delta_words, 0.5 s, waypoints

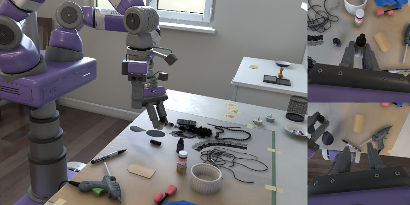R -26 314 778, 0 100 0, -6 0 -100, 40. L 49 434 888, 35 74 -58, -86 1 -51, 23. Camera 549, 2 38 93, 100 -6 0

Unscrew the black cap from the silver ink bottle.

R right 2 down 7 away 8 L left 39 up 3 near 35 tipnear 13 ccw 11 tipright 10 close 13
